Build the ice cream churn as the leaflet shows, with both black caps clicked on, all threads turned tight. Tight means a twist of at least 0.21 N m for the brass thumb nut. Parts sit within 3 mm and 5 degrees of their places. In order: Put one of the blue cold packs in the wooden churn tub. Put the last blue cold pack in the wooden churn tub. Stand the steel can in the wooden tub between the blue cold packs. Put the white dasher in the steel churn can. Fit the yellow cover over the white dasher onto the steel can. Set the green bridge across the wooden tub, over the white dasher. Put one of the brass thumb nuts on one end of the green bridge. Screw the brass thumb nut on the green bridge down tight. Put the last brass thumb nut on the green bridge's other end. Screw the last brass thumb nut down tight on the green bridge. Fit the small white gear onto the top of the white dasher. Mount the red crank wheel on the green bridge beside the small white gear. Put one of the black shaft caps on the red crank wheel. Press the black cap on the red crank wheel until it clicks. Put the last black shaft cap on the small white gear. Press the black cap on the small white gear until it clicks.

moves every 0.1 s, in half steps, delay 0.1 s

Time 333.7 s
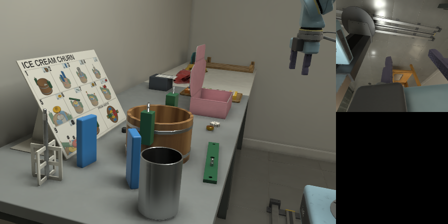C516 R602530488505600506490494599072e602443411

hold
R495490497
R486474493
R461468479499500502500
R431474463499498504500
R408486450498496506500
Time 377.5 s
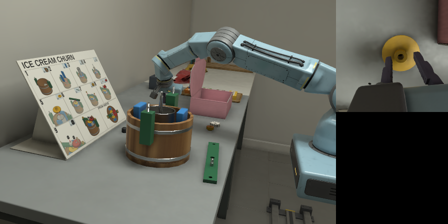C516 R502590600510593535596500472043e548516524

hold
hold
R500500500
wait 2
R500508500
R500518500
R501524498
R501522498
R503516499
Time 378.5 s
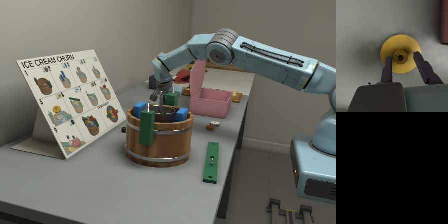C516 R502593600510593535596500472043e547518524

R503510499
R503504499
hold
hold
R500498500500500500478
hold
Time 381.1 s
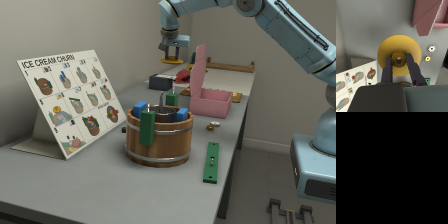C516 R501537571499593537600500501027e561476498

R489500370498456499500
R492500369500458500500
R492500369500456500500
R489500370500456500500
R490500372500458500500
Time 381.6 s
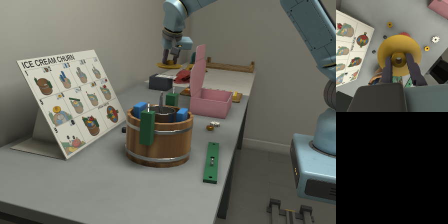C516 R499537535484593534591500542027e573462479

R492500369498458499500
R492500369498456499500
R491500371500458500500
R491500371500460500500
R491510381500468500500
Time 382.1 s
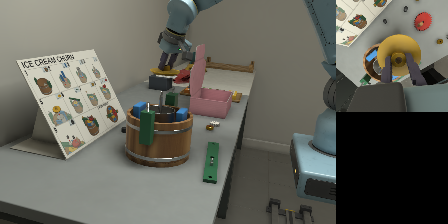C516 R497537499472593525567500575027e583456469

R493522399500478500500
R498532436
R500534471498496499500
R498524492
R500508500500500500500
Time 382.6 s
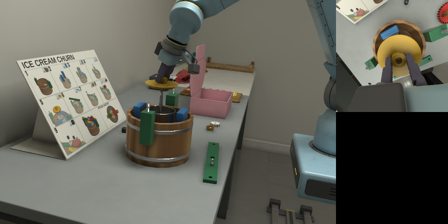C516 R496542477468593520553500585027e583457462

hold
hold
R499500502
hold
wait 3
R502504501
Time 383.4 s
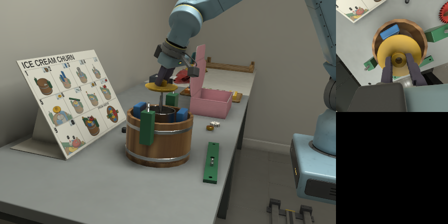C516 R496544477468593519552500585027e583457462

R503508502
R502520501
R500534500
R500546500
R500550500
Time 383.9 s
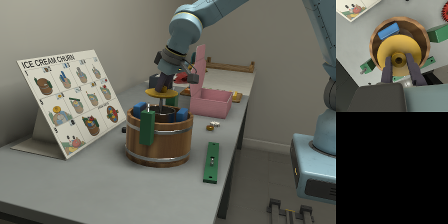C516 R496550477468593519552500585027e581459461

R500544500
R501538498
R501528498
R500522500
hold
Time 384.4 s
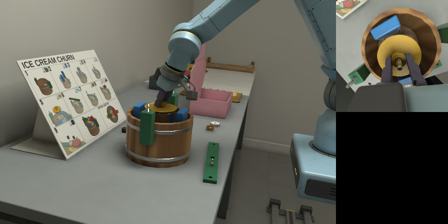C516 R496560477468593519552500585027e576462460

R500502500
hold
hold
R500500500500500500522
hold
hold
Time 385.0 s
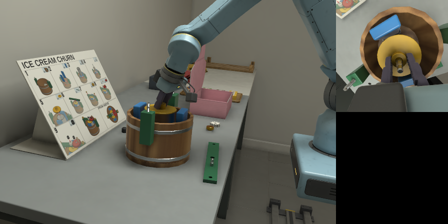C516 R496561477468593519552500585034e575463460

hold
hold
hold
R500490500
R499470497
R508450496498508499500
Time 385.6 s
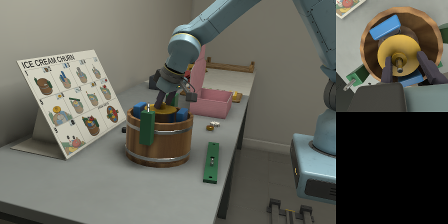C516 R496560477468593519552500585049e576463460

R522436496494522494500
R542442495492538490500
R559464494489552488500
R569486491485560487500
R572496490483562489500
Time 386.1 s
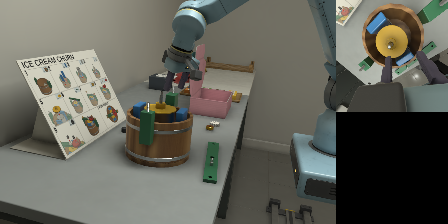C516 R504547476480596521573501568049e585457458

R573500489483564489500
R571502488482562490500
R570508489480562494500
R570514489478564497500
R560538490481554499500
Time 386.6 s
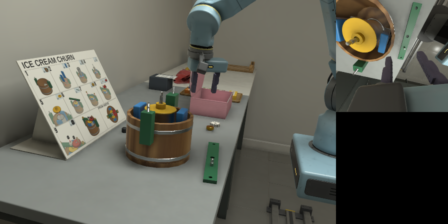C516 R524547473498599510599501516049e593452458

R544574491488538499500
R525602495493522500500
R510618500496510499500
R502618501
R500608500
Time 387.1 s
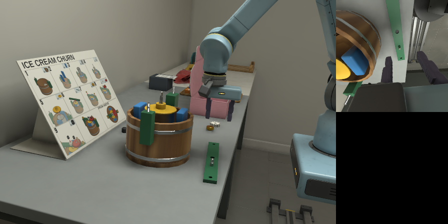C516 R534568471500600500599500483049e587456457

R500586500
R500558500
R501534498
R500512500
R500502500
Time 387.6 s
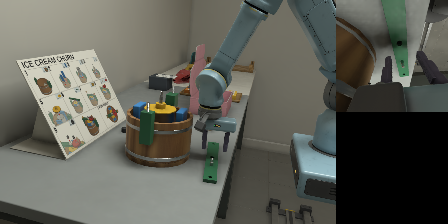C516 R534589471500600499599500483049e572467457

hold
hold
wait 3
R500514500
R502532501
R502540501
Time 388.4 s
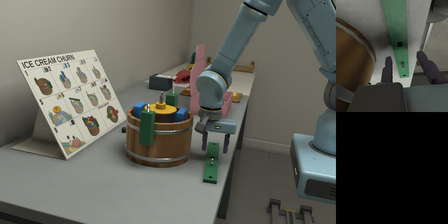C516 R534590471500600499599500484049e571468458

R503538499
R503526499
R503514499
hold
hold
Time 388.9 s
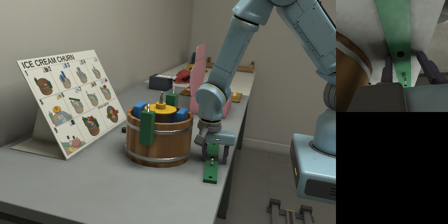C516 R535598471500600499599500484049e565473460

hold
R500500500500500500478
hold
hold
hold
hold
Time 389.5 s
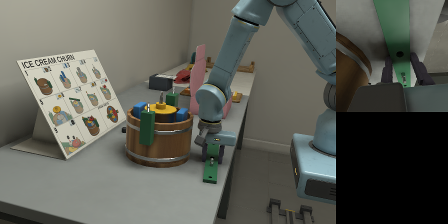C516 R535599471500600499599500484035e565473460

hold
R500488500
R500468500500500500490
R502438501
R500408500
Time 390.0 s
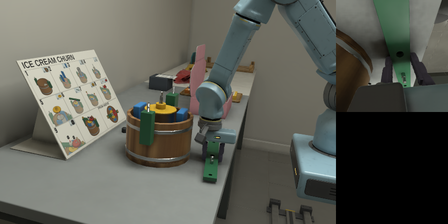C516 R535596471500600499599500484035e567471459

R500388500
R500378500
R500374500
R500372500500496500500
R497392501500482500500
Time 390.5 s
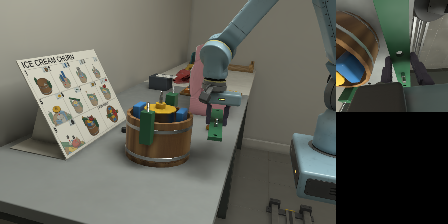C516 R535565471500600499599500484035e589455457

R493426503501458498500
R488454504501440498500
R487468505500434500500
R487474505500436500500
R482478505500436500500
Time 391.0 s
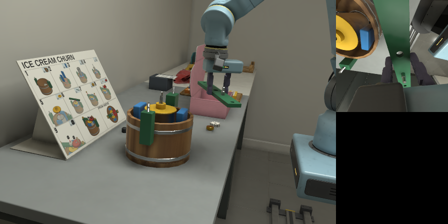C516 R533546472500600500597500525035e599449464

R479480505500434500500
R478482507500436500500
R477484509500436500500
R474488509500436500500
R474492509502436501500e482506505
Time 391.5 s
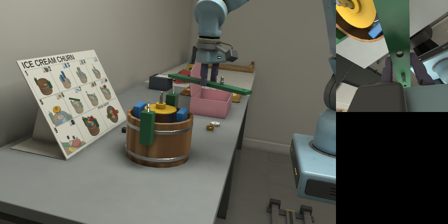C516 R527541473500600499564500577035e597449469

R474494509502436501500e482508505
R474494509500436500500e482508509
R473496511500434500500
R472498510500434500500
R472498510500434500500
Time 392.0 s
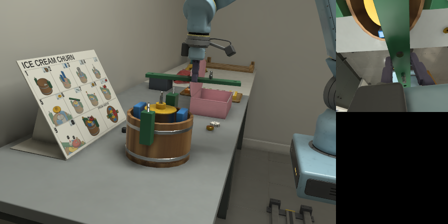C516 R520540476500600500507500600035e592451471

R474498509500436500500
R474500509500436500500
R473500511500436500500
R473500511502436501500
R474502509501436503500
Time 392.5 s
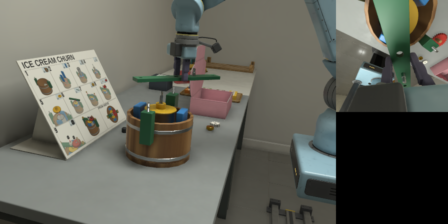C516 R513540479501600500447501585035e586454476

R474506509500436500500
R473510511500438500500
R474514509500444500500
R481518507500456500500
R487526505499474502500
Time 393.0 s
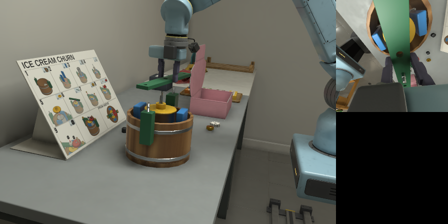C516 R505542481501600500409500541035e579458481

R493524503499488502500
hold
R500500500
hold
hold
